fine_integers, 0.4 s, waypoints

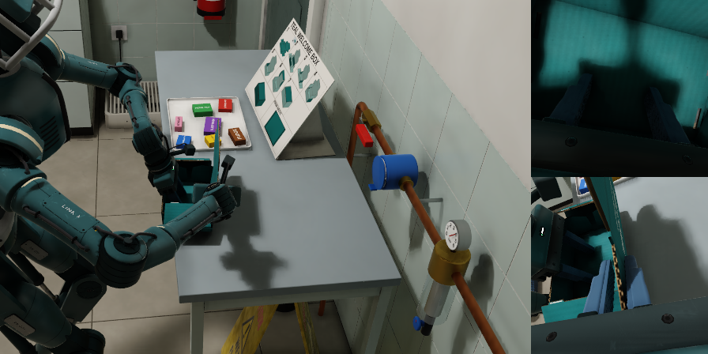R 500 -32 907, 5 84 -53, 99 -10 -6, 13. L 423 69 798, 40 -4 -92, -10 -99 0, 59. Base. Camera 331 -1325 1948, 18 78 -60, 98 -17 7
49963,-3173,90719,-17105,-15007,-8839,1348,42330,6885,79766,30479,-1571,6416,5931,0,0,0

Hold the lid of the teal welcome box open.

49602,-3123,90635,-16957,-15270,-9150,48,42426,6897,79180,30458,-1560,6382,5931,-4,-5,-2
